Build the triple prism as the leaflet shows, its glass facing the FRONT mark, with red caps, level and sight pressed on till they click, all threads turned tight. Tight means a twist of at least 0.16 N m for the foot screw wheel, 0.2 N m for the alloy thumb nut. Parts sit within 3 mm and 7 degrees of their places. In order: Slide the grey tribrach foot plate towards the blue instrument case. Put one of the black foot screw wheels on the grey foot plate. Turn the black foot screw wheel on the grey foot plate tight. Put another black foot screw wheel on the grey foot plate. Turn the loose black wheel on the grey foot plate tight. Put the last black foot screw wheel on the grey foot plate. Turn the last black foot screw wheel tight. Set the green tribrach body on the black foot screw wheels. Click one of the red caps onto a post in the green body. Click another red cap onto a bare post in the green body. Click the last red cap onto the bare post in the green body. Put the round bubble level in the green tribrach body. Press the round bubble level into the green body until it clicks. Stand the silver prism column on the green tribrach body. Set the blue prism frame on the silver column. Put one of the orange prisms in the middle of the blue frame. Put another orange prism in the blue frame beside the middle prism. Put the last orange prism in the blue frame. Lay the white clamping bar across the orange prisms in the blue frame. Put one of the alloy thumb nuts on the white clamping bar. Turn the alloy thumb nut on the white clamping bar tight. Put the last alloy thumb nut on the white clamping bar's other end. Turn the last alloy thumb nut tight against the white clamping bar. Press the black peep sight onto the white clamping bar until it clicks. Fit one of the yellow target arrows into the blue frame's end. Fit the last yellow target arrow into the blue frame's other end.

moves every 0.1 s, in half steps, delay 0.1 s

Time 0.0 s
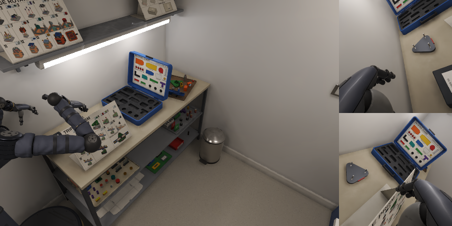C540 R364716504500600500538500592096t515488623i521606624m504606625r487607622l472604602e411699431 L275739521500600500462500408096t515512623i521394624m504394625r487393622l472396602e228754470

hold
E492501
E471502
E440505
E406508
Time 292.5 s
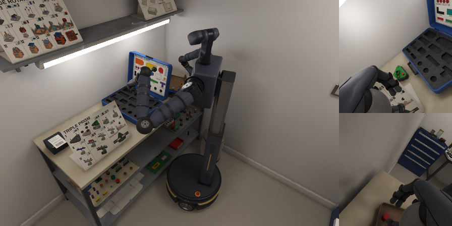C540 R573782740516598510581492442030t514525624i524569625m506569625r490541566l479539560e581696696 L454701545500600500577500437021t515471625i524435625m507435625r490459566l479461560e474698463

R500546500t501506499i500497499m500497499r500500499l500500499e472526493
R500542500t500503500i500497500m500496500r500499500l500499500
R500526500t500503500i500496500m500495500
Rt500502501i500497501m500496501l500500501
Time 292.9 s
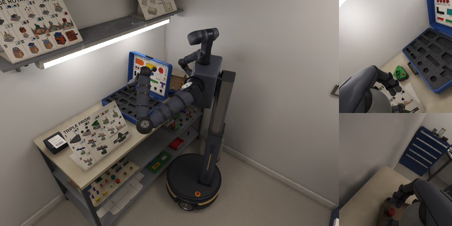C540 R572792740517598510582492443023t515528624i524567625m506566625r490540566l479539559e575701694 L454701545500600500577500437021t515471625i524435625m507435625r490459566l479461560e474698463

Ri500496500m500495500
Rt500503500i500495500m500495500
Rt500504500i500495500m500494500
Rt500504500i500495500m500495500
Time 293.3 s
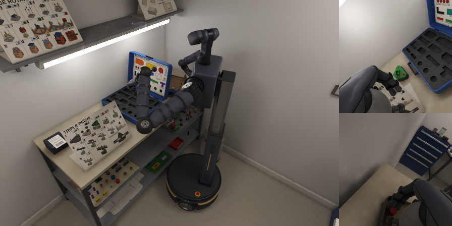C540 R573792740517598511582492443015t515531624i524562625m506560626r490540566l479539560e575701694 L454701545500600500577500437021t515471625i524435625m507435625r490459566l479461560e474698463

Rt500504500i500495500
Rt500503499i500498499m500497498
Rt501510497i499496498m499495497r500500498l500500498
Rt501516494i498494497m499492496r500500497l501500497
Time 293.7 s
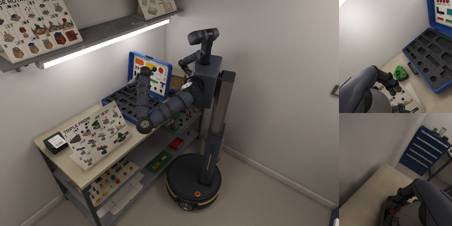C540 R573792740517598511582492443010t515532625i524558626m507557626r490540566l479539560e575701694 L454701545500600500577500437021t515471625i524435625m507435625r490459566l479461560e474698463

Rt501517494i499493498r500500497
R500498500t501517494i499492497m500492496r500500497l501501497
R501484503500498500500i499491497m500491496r500500497
R501466507500494500500r500500497l500500498
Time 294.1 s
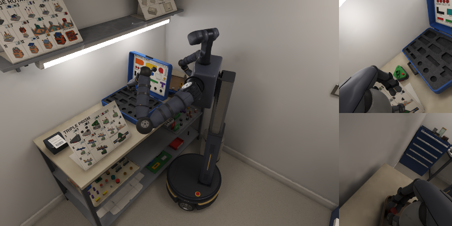C540 R573792740517598511582492443007t516535623i524557625m506556625r490540563l479540556e576700694 L454701545500600500577500437021t515471625i524435625m507435625r490459566l479461560e474698463

R499446515503488499500t500517494i498491497r500500497l500500498
R493434523503480499500t500518494r500500497l500500498
R482432529504472500500t501519493l500501498
R465434530507464503500t501520492i498490496m499490495r500501498l500501498
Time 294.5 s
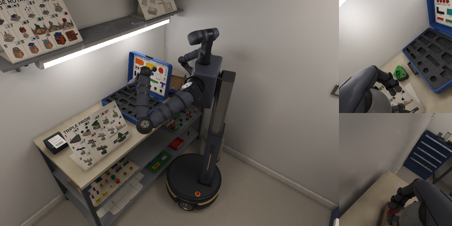C540 R572781744516598513587493451007t516535624i524557625m506556625r490540560l479540554e580694696 L454701545500600500577500437021t515471625i524435625m507435625r490459566l479461560e474698463

R440434528510456507500t501521492i497489496m499489495l500501498
R415432528514448509500r500501498
R400434518515444510500t501521491m499488494r500501499l500501499
R396438508514442509500m500489494
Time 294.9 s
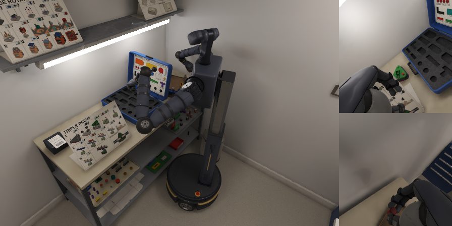C540 R557765751503597525599500485006t516535624i523557625m506556625r490541557l478541552e585685697 L454701545500600500577500437021t515471625i524435625m507435625r490459566l479461560e474698463

R398446495512446508500t500520492m500490495r499501499
R405450485511450505500
R410450474509450504500
R412450466510450503500t500519493r500502499
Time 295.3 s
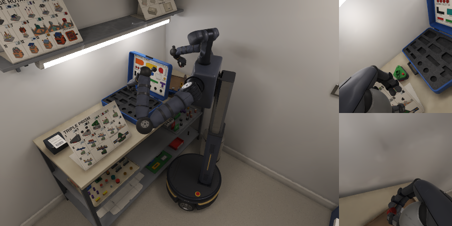C540 R535753749488594531597504525006t516536623i523557625m506556625r490542556l478542551e585683697 L454701545500600500577500437021t515471625i524435625m507435625r490459566l479461560e474698463

R416450462510454503500
R422452460510458503500
R433456463507462503500
R441458465505466503500
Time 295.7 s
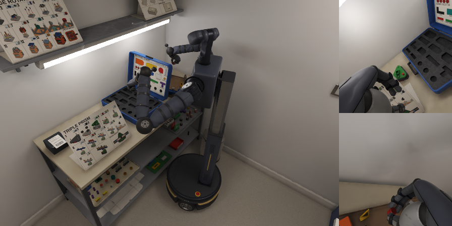C540 R517743741475592532583503556006t516535624i523557625m506556625r490543556l478542551e584682698 L454701545500600500577500437021t515471625i524435625m507435625r490459566l479461560e474698463

R443454466507468503500t499518493i499490496m500491496
R441448462509466504500
R432436456510460507500
R424426450511456510500i498491496m499490495
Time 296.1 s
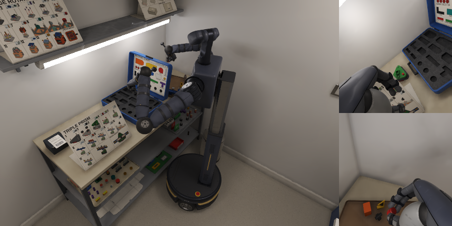C540 R504732733465589529566501575006t515535624i524556625m507556626r490543556l478542551e583681698 L454701545500600500577500437021t515471625i524435625m507435625r490459566l479461560e474698463

R422418446513456511500
R422414445513456511500e481486502
R425412444513458511500e477482502
R427412440513460511500e470486501
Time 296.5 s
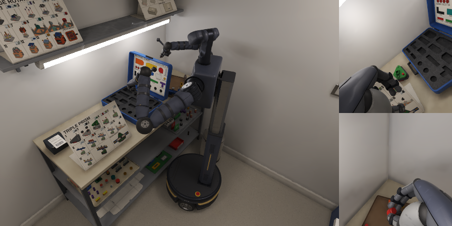C540 R486714722450584523538497592006t515535624i524556625m507556625r490543556l478542551e579678698 L454701545500600500577500437021t515471625i524435625m507435625r490459566l479461560e474698463

R428414434514460509500
R429416430514460509500
R433422427512462508500
R439432428511466505500
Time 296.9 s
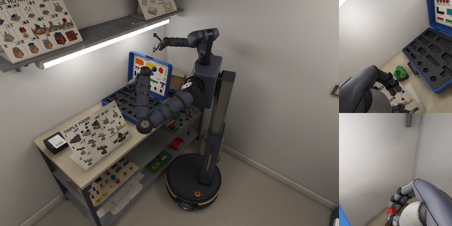C540 R471695707440578515510489599006t515535624i524556625m507556625r490543556l478542551e571676698 L454701545500600500577500437021t515471625i524435625m507435625r490459566l479461560e474698463

R453450442509472504500
R468468460507480503500
R485486480
hold
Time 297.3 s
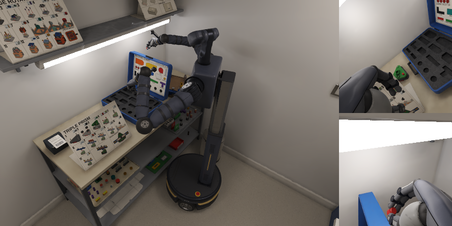C540 R461686696436576508493483598006t515535624i524556625m507556625r490543556l478542551e565675698 L454701545500600500577500437021t515471625i524435625m507435625r490459566l479461560e474698463

hold
hold
hold
hold
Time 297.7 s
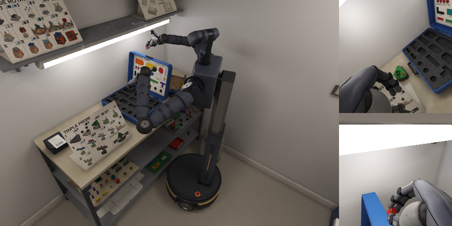C540 R461685695435576508493483598006t515535624i524556625m507556625r490543556l478542551e566675698 L454701545500600500577500437021t515471625i524435625m507435625r490459566l479461560e474698463

B500500503
Rt501519493m499489494 B500500513
B500500528
R497498496 L500500496 B500500543
R495498493 B500500555
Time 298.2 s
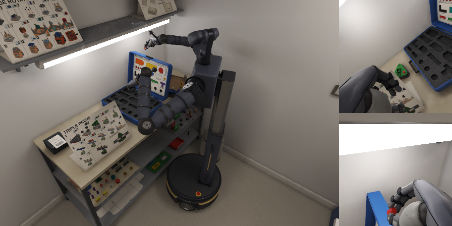C540 R454686690435576504488484598006t515535624i524556625m507556625r490543556l478542551e555675697 L455701539500600499581499441021t515471625i524435625m507435625r490459566l479461560e481698456

B500500564
B500500571
R500500500 L501500498 B500500574
R500500500 B500500574
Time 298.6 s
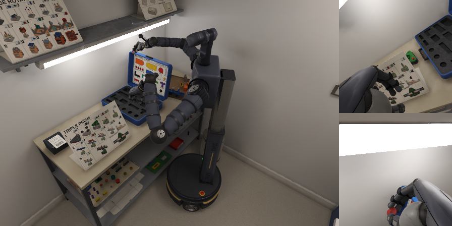C540 R430686663435576492469483594006t515535624i524556625m507556625r490543556l478542551e527675690 L460701515500600500591500458021t515471625i524435625m507435625r490459566l479461560e504698439

B500500571
B500500565
B500500556
R503500503 B500500544
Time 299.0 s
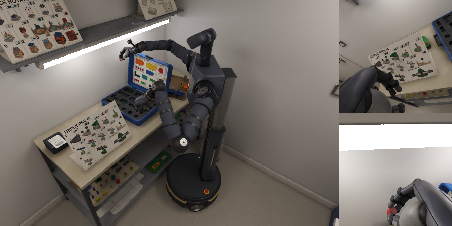C540 R411686631438576479450483585006t515535624i524556625m507556625r490543556l478542551e501675678 L471701493500600500597500477021t515471625i524435625m507435625r490459566l479461560e528698428

L501498504 B500500530
R502500506 B500500515
R502500506 L499498506
L498500504
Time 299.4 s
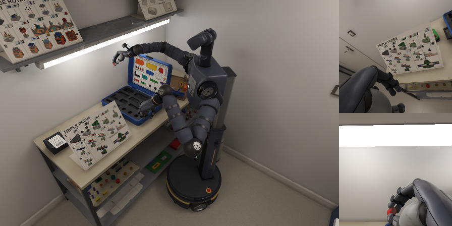C540 R406685619440576475444483581006t515535624i524556625m507556625r490543556l478542551e495675674 L477701485500600500599500485021t515471625i524435625m507435625r490459566l479461560e536698426

hold
hold
hold
R483510489507498488500
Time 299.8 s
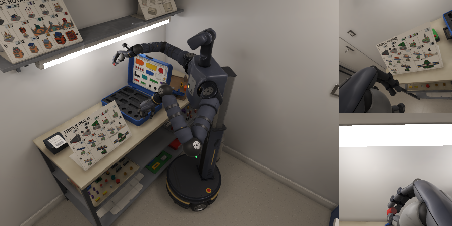C540 R406686619440576474444483581006t515535624i524556625m507556625r490543556l478542551e495675674 L476701486500600500599500485021t515471625i524435625m507435625r490459566l479461560e535698426

R465524480512496478500
R450540468518492469500
R444552463520492465500
R448558462518492469500
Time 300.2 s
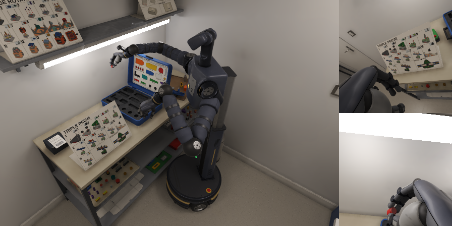C540 R399692615456587480438486577006t515535624i524556625m507556625r490543556l478542551e484675664 L476701486500600500599500485021t515471625i524435625m507435625r490459566l479461560e535698426

R455560465514492474500
R459564472510492479500
R461568473507492481500
R460574476504494485500
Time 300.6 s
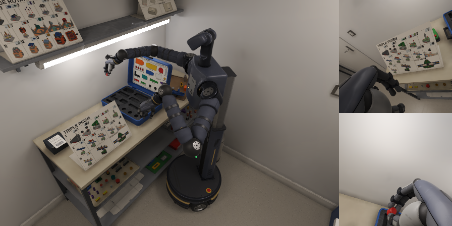C540 R390706608475596487431492572006t515535624i524556625m507556625r490543556l478542551e475677652 L476701486500600500599500485021t515471625i524435625m507435625r490459566l479461560e535698426

R460576476504494488500
R463576477503494491500
R466572475503492493500
R466576475502492496500
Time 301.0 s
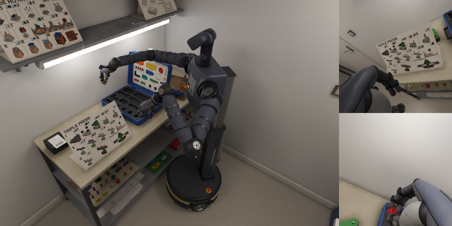C540 R382723603485598489427497569006t515535624i524556625m507556625r490543556l478542551e470682642 L476701486500600500599500485021t515471625i524435625m507435625r490459566l479461560e535698426

R465580473501492497500
R465582473501492497500
R468580473501492497500
R474572476500494500500
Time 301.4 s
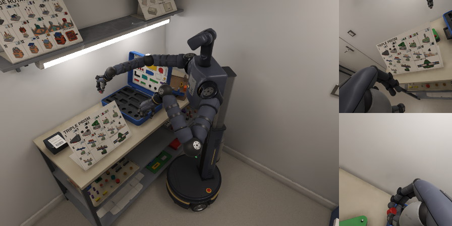C540 R376738598488599489424499565006t515535624i524556625m507556625r490543556l478542551e468687633 L476701486500600500599500485021t515471625i524435625m507435625r490459566l479461560e535698426

R481568479499494503500
R484570484501494504500
R488576486501492504500
R491582487501490504500
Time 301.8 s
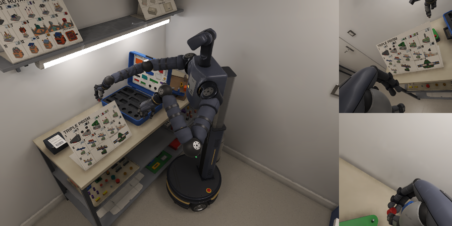C540 R371755593489599488420498560006t515535624i524556625m507556625r490543556l478542551e466696622 L476701486500600500599500485021t515471625i524435625m507435625r490459566l479461560e535698426

R493584490502488506500
R497574495503488508500
R499556498503488508500
R502530499t502520492
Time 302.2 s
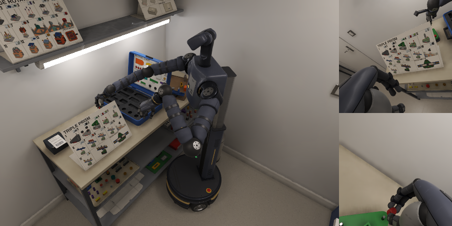C540 R369772591486598489415494553006t515535624i524556625m507556625r490543556l478542551e468703616 L476701486500600500599500485021t515471625i524435625m507435625r490459566l479461560e535698426

hold
R500500500501500502500
hold
Ri497490496m499489494
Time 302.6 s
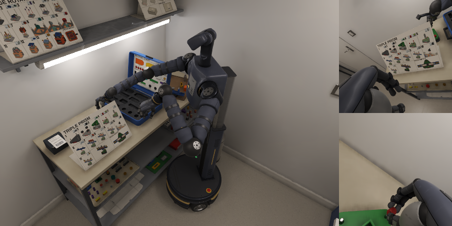C540 R369774591484598489414492551006t516536623i525557625m507556625r490543556l478542551e468704616 L476701486500600500599500485021t515471625i524435625m507435625r490459566l479461560e535698426

R501500502
B500500502
R502500506t500521492 L503500498 B500500504
R501500509500502500500i497489496m499488494 L504500495500498500500 B500500507
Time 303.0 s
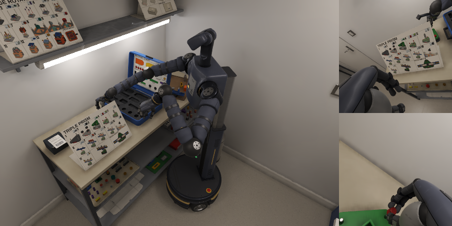C540 R369774591484598489414492551006t517536623i524557625m506556625r490543556l478542551e468704616 L477701486500600500599500485021t515471625i524435625m507435625r490459566l479461560e536698425

R502500513 L507500493 B500500509
R504498517500502500500 L506500491500498500500 B500500512
R505498523500504500500 L506500491500498500500 B500500514
R506500529500504500500 L506498494500498500500 B500500516
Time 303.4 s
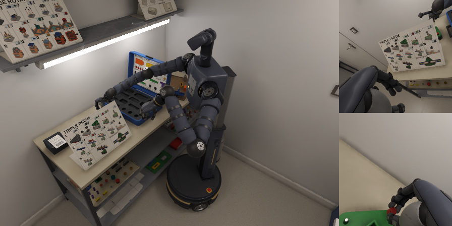C540 R369774589484598489414492550006t517536624i523557625m506556625r490543556l478542551e467704616 L479701482500600500599500488021t515471625i524435625m507435625r490459566l479461560e541698424

R506500536500504500500 L506498494500498500500 B500500517
R505500544500506500500t499520492i498489496m499489494 L506500494500498500500 B500500519
R508500546500506500500 L504500495500498500500 B500500521
R510500550500508500500 L504500495 B500500522
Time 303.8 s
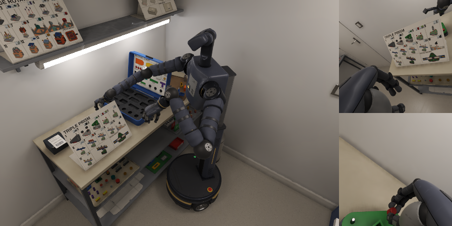C540 R368774585485598489413492549006t516536623i523557625m506555625r490543556l478542551e464703617 L485701475500600500600500496021t515471625i524435625m507435625r490459566l479461560e552698421

R510498556500508500500 L504500495 B500500523
R509498561499508498500 L505500497500498500500 B500500524
R509500563499508498500 B500500524
R510500564500510500500 B500500523
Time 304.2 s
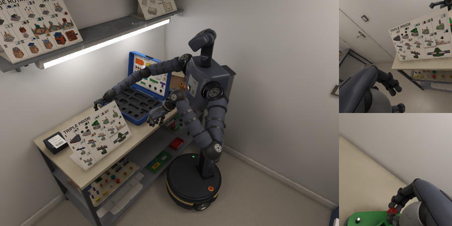C540 R368774583485598488412492548006t516536623i523557625m505555625r490543556l478542551e462703619 L491701469500600500600500503021t515471625i524435625m507435625r490459566l479461560e560697420

R510500566500510500500 B500500523
R509500566500508500500t498519493 B500500523
R509500563500508500500 B500500522
R510500563500508500500 L498500501 B500500521
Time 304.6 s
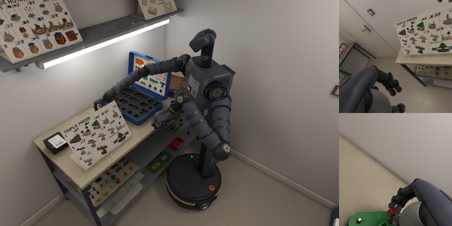C540 R368774583485598488412492547006t515536624i523557625m505555625r490543556l478542551e459701622 L498701463500600500599500511021t515471625i524435625m507435625r490459566l479461560e572697419

R510500560500508500500 L497500503500502500500 B500500519
R509500556500508500500 L497500503 B500500518
R508500554500508500500i499491496 L495500504 B500500516
R508500550500508500500 L495500504500502500500 B500500514
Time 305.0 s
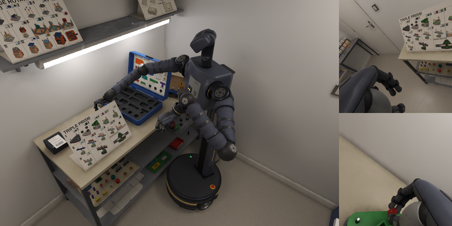C540 R368774584485598488413492548006t515535624i523556625m505555625r490543556l478542551e458700624 L503701459500600500599500516021t515471625i524435625m507435625r490459566l479461560e578698420

R507500544499506498500 L495500504 B500500511
R506500540499506498500 L493500506500502500500 B500500509
R504500534 L492498507500502500500 B500500506
R503500526500504500500 L491498507 B500500504
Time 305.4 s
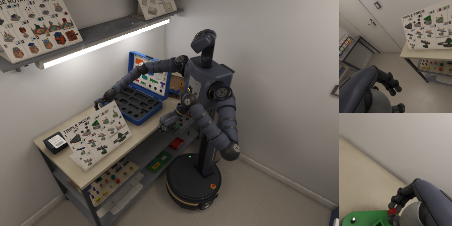C540 R369774587485598488413493549006t514535624i523556624m505556625r490543556l478542551e457699627 L505701458500600500598499518021t515471625i524435625m507435625r490459566l479461560e580698420

R504498522 L493500504500502500500
R504500513500502500500 L493500504
R501500512 L495500505500502500500
R500500508 L497500503
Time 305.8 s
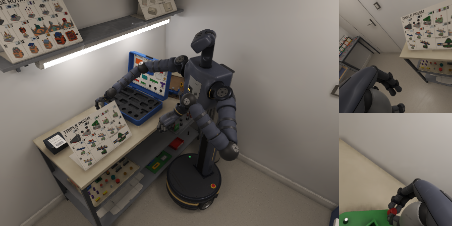C540 R369774590485598488414493550006t514535624i523556624m505556625r490543556l478542551e458699629 L504701459501600500599499517021t515471625i524435625m507435625r490459566l479461560e578698420

hold
R502500501
L500500500
hold
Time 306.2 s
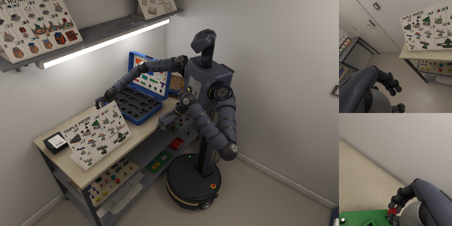C540 R369774591485598489414493551006t514535624i523556624m505556625r490543556l478542551e458699629 L503701459501600500599499516021t515471625i524435625m507435625r490459566l479461560e578698420

R499500498
hold
R500502500502498499500
R499508502507490496500
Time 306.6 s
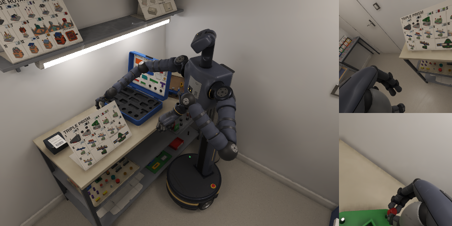C540 R369774591485598489414493550006t514535624i523556624m505556625r490543556l478542551e458699629 L503701459501600500599499516021t515471625i524435625m507435625r490459566l479461560e578698420

R496514501514482492500
R494518500518478491500t500520492
R493518498517478493500
R498514499510486497500
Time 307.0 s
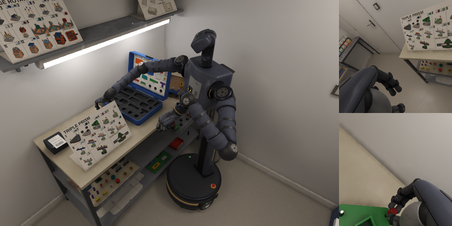C540 R369777591490599496409493540006t514535624i523556624m505556625r490543556l478542551e457699626 L503701459500600500599499516021t515471625i524435625m507435625r490459566l479461560e578698420

R500512500t500521491
R500514500
R500518500
R500518500
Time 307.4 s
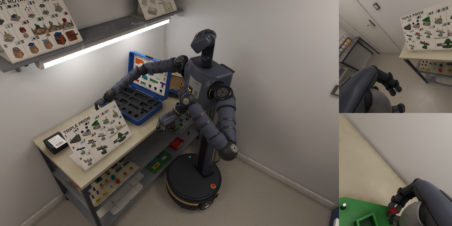C540 R368781591492600500406492534006t514536623i523556625m505556625r490543556l478542551e457701624 L503701459500600500599500516021t515471625i524435625m507435625r490459566l479461560e578698420

R500516500t500521491i498490496m500488494
R500514500
R500518500
hold
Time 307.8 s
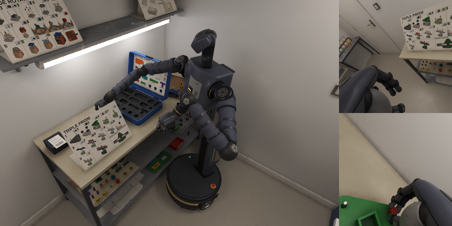C540 R368782591491600500406492534005t514536623i523556624m505556625r490543556l478542551e457702623 L504701459500600500599500516021t515471625i524435625m507435625r490459566l479461560e578698420

R500514500
R500508500
R500502500
R500498500
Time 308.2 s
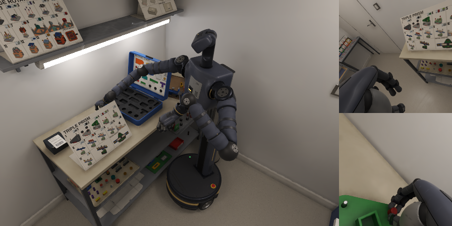C540 R368783591491600500406492534005t514536623i523556624m505556625r490543556l478542551e457702623 L503701459500600500599500516021t515471625i524435625m507435625r490459566l479461560e578699420

R500494500
R500494500
hold
R500494500
